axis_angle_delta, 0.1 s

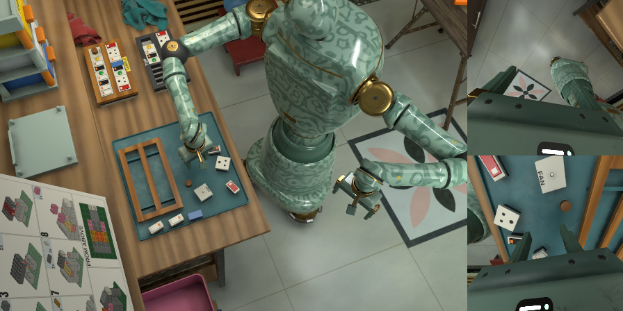R 523 -117 852, 0 -2 -100, 98 -21 0, 57. L 329 379 987, 0 0 -100, 0 -100 0, 110. Base. Camera 929 443 2214, -34 -32 -89, -70 72 1

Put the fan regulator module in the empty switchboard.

right position: 3.1 5.0 -0.2; rotation: 0.14 -0.34 0.93 1.6
left position: 0.0 0.0 0.0; rotation: -0.99 -0.17 0.01 0.1
base: 0.0 0.0 0.0
